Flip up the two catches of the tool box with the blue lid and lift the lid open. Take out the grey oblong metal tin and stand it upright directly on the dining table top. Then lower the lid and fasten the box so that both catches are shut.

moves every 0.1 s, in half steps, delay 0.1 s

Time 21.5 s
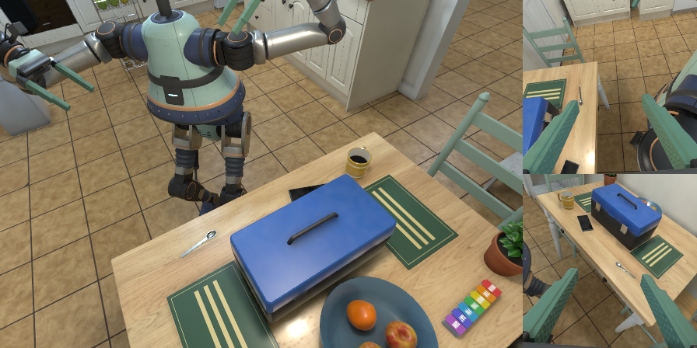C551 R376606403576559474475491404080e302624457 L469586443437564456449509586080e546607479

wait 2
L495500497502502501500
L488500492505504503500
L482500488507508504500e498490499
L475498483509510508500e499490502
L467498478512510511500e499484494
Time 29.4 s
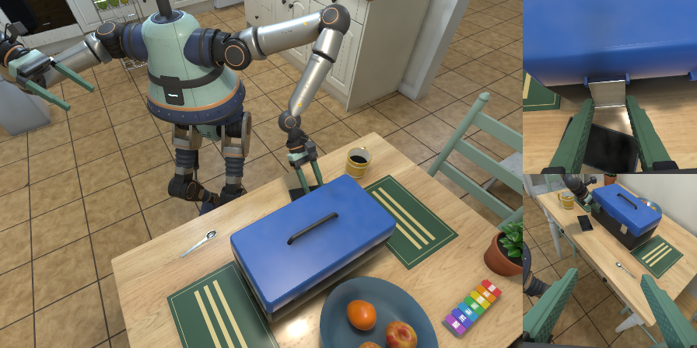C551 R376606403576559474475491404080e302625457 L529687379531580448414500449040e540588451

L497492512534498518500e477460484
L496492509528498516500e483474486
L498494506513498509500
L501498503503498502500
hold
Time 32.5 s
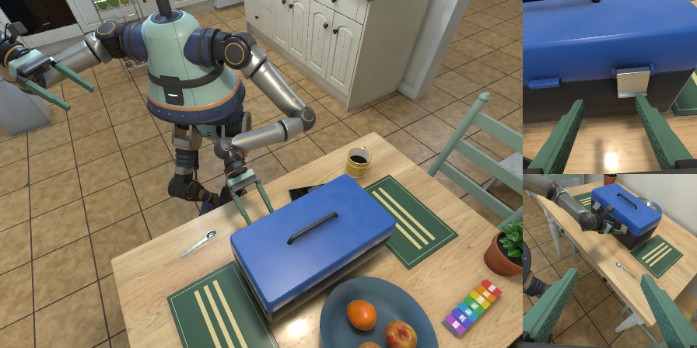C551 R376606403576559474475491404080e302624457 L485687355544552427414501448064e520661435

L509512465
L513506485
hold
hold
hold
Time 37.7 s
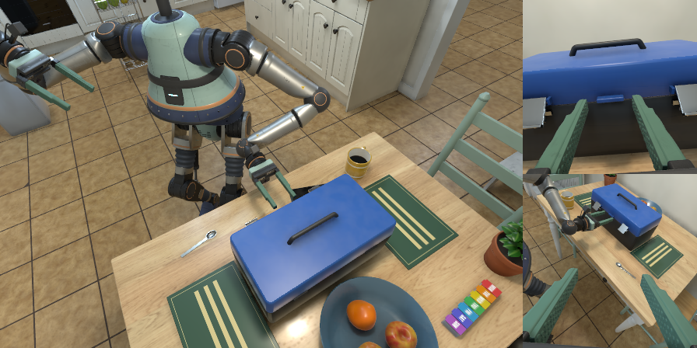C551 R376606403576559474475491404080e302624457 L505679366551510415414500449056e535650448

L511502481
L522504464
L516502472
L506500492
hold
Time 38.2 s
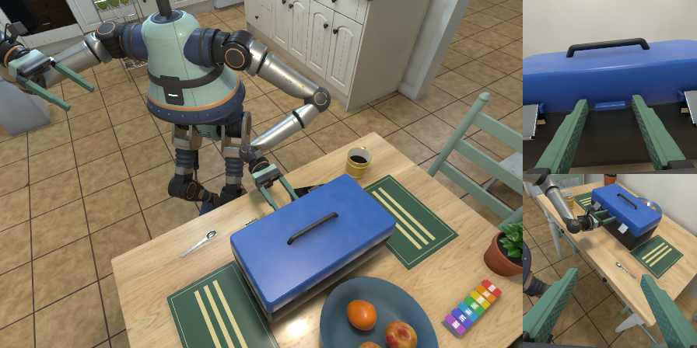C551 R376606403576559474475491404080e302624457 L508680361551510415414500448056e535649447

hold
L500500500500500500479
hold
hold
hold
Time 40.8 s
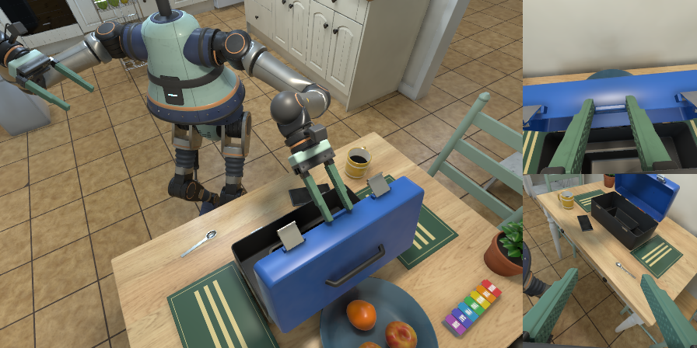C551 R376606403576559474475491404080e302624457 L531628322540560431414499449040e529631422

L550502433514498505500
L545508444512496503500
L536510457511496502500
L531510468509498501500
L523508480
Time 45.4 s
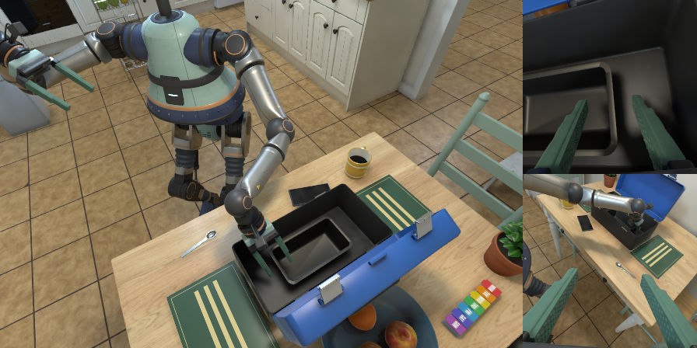C551 R376606403576559474475491404080e302624457 L500699324540585466416519450056e503650411

L511522491
L503508495
L501502498
hold
hold
L500500500500498500460
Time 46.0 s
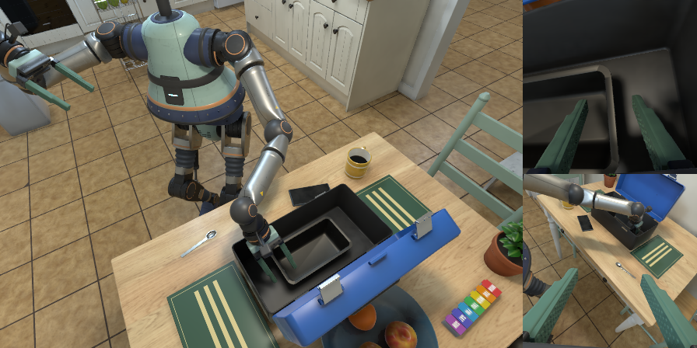C551 R376606403576559474475491404080e302624457 L502703322540585465416519450056e502651410

L500500500500498500460
L499500502500500500460
L500500500500500500460
L500500500500500500466
hold
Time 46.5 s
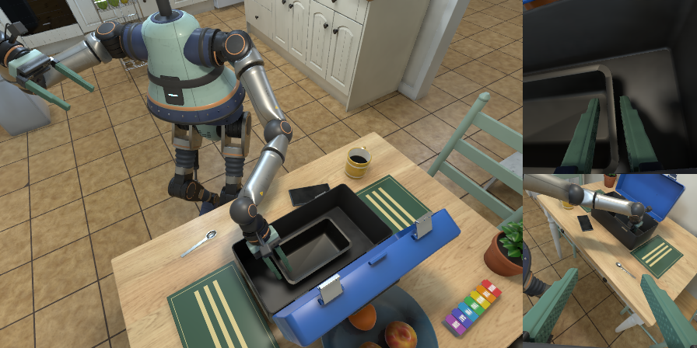C551 R376606403576559474475491404080e302624457 L502703322540585466416519449021e501651410

hold
hold
hold
hold
L500492500
L500478500
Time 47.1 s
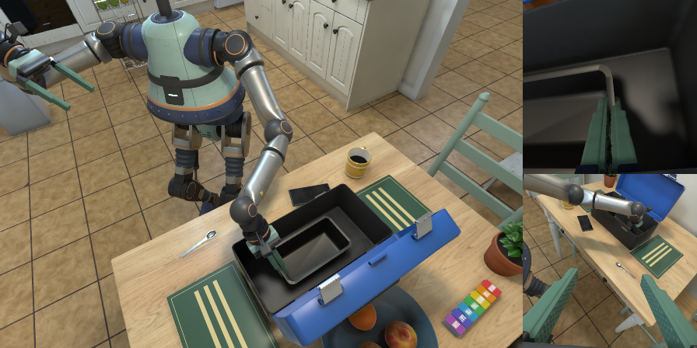C551 R376606403576559474475491404080e302624457 L502703322540585466416519449003e502651410

L501452498
L502422501
L500402500
L500400500
L495406504
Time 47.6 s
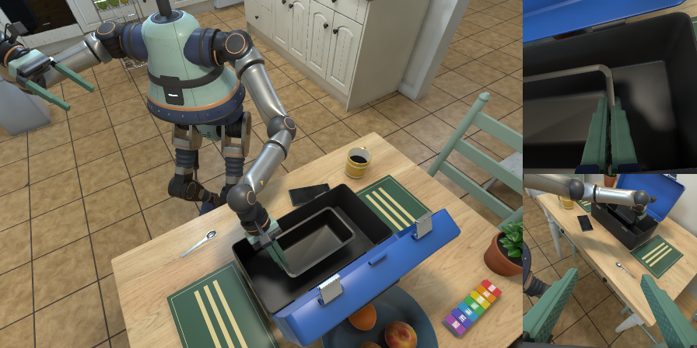C551 R376606403576559474475491404080e302624457 L502687322540585465416519449003e504646409

L488416511
L472438524
L453462538
L438482550
L428494557e485526504
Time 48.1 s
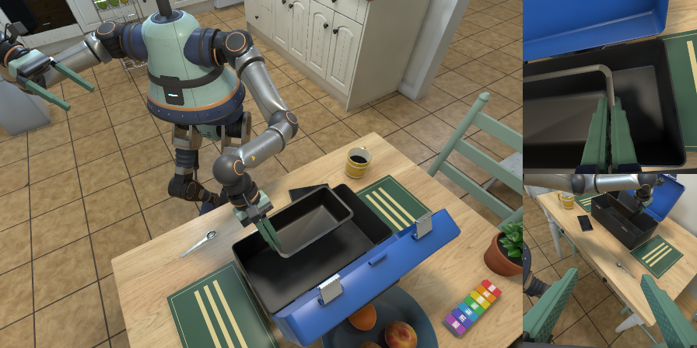C551 R376606403576559474475491404080e302624457 L496668327540585465416519449003e505641407

L423500561e483522503
L420502562e503484495
L423502561503502499500e519446486
L426504563e515434481
L430510561e501446481
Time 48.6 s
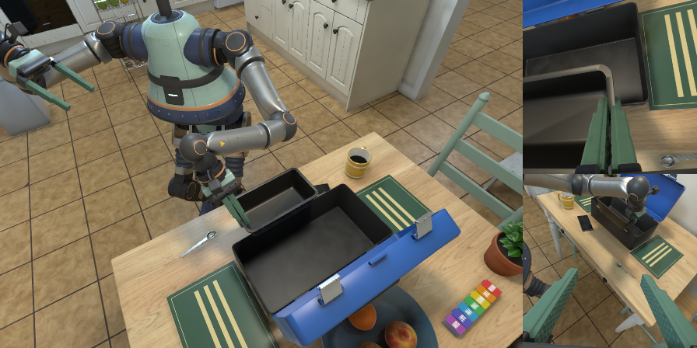C551 R376606403576559474475491404080e302624457 L475666343540585465416519450003e505639406

L440520554e487468484
L452538540e485488490
L469562525e492494494
L486582514e497498498
L496592507e498514503
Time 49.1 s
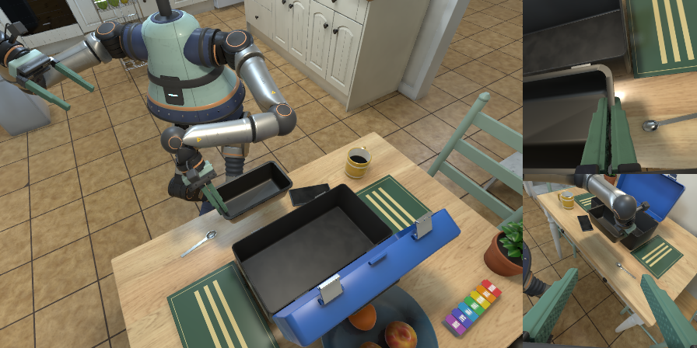C551 R376606403576559474475491404080e302625457 L461673355539585465415519450003e503631403

L499596502
L499596502
L499578502
L500544500
L502520501
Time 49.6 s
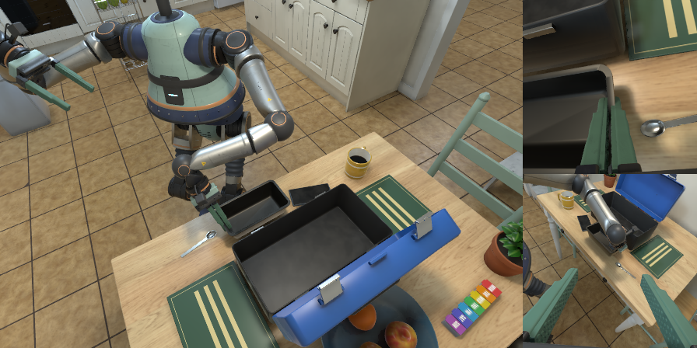C551 R376606403576559474475491404080e302624457 L459698356539585465415519450003e502639404

L499514502
L499510502
L500508500
hold
hold
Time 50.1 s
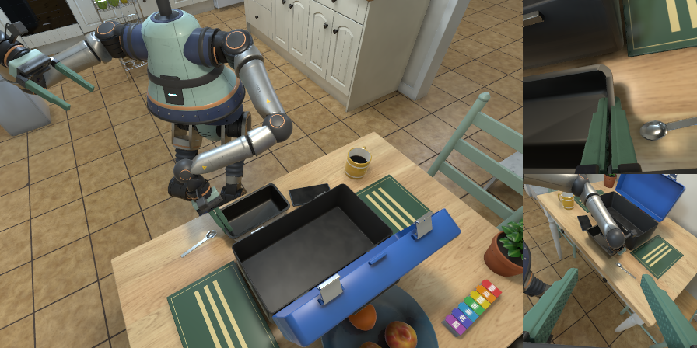C551 R376606403576559474475491404080e302624457 L459703356540585465416519450003e501640405

L502508501502502501540
L502508501502502501540
L500506500500500500540
L499500502500500500540
L499498502500500500532
hold
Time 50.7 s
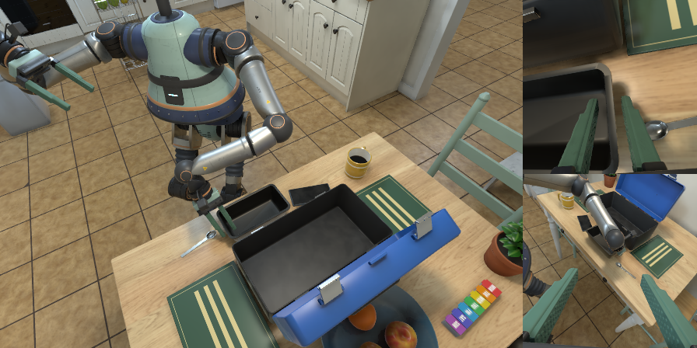C551 R376606403576559474475491404080e302624457 L459704357539585465415519450033e501640405

hold
hold
hold
hold
L491482506
L477450520
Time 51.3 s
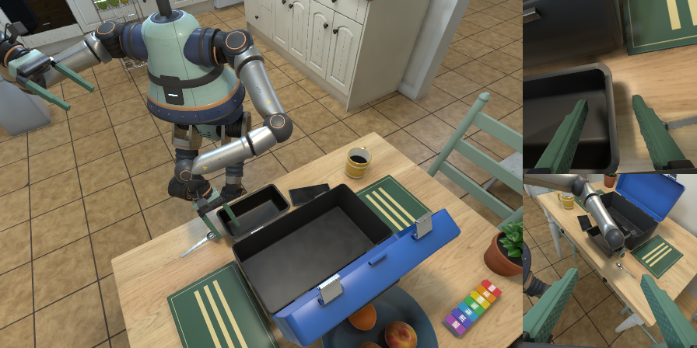C551 R376606403576559474475491404080e302624457 L459704357539585465415519450056e501640405

L470428526
L481424521498500499500e495468487
L508428503497500498500e512452489
L544436477494500498500e539450502
L569442462491500499500e558458517
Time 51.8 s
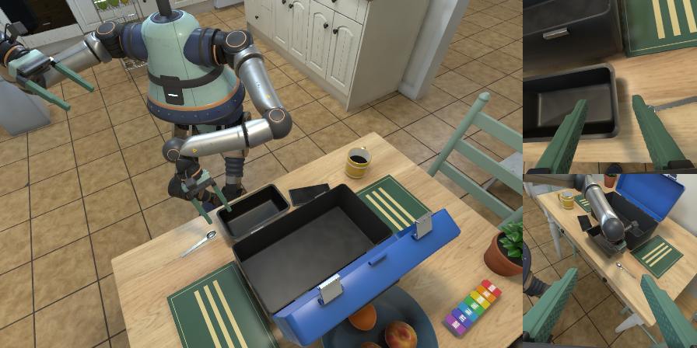C551 R376606403576559474475491404080e302625457 L456686361539584463415518450056e501633402

L577442458490500501500
L576442455490500501500
L576442455491500499500
L578442456491500499500
L578442456488500499500
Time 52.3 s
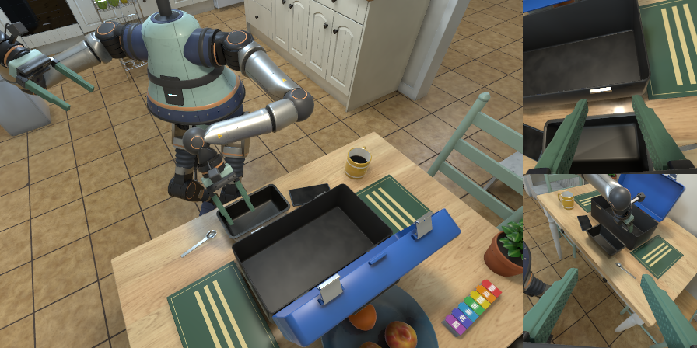C551 R376606403576559474475491404080e302625457 L476670349540581456415514449056e516623408

L578440456488500499500
L575440457488500499500
L575442457488500499500
L576442455488502499500
L575442457491502499500
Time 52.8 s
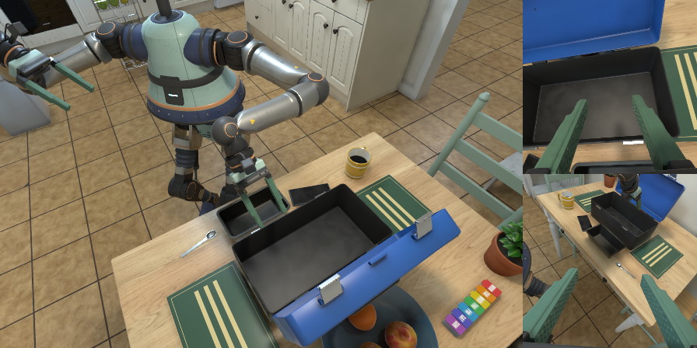C551 R376606403577559474475491404080e302625457 L497654337540575448415509448056e526617416

L575440457489500498500
L576440455488500499500
L576442455488502499500
L578442456488502499500
L575440457488500499500
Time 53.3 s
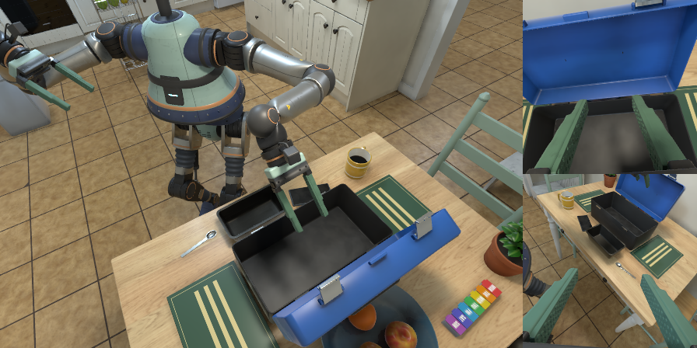C551 R376606403576559474475491404080e302625457 L518637324540570440414504448056e530614420

L572446454490500501500
L563460449491500499500
L557476444494500498500
L546494439
L531502451
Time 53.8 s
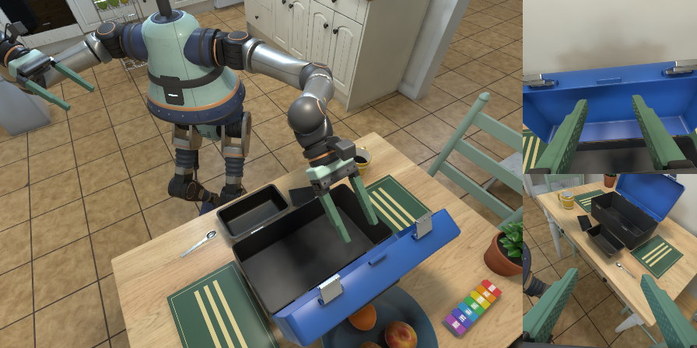C551 R376606403576559474475491404080e302625457 L538625311539565435414500448056e526611416

L512502475
hold
L500500500498500499500
hold
L503510492
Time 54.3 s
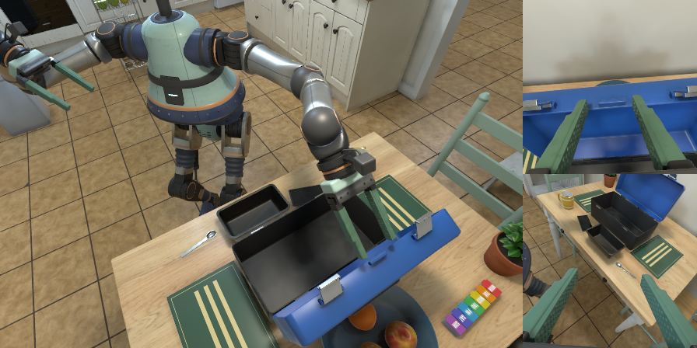C551 R376606403576559474475491404080e302624457 L542625304539565435414500448056e521610411

L508526481
L509528480
L503514488
hold
hold
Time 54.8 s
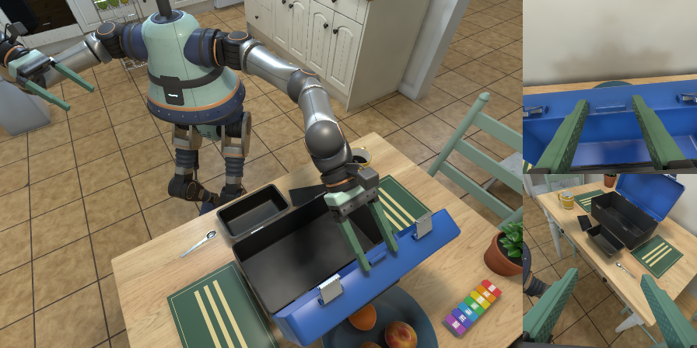C551 R376606403576559474475491404080e302624457 L543630301540565435414500448056e518611409

L500500500
L500500500500500500479
hold
L500500500
hold
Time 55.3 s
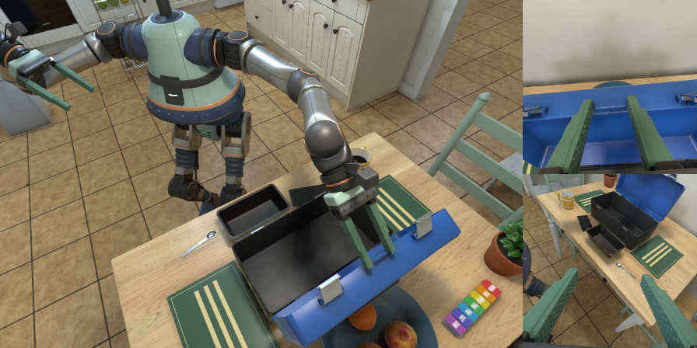C551 R376606403576559474475491404080e302624457 L543630301540564435414500448040e518611409

hold
hold
L497498505498500499493
L489494517497500498500
L479492534495500497500
L469490549493502496500
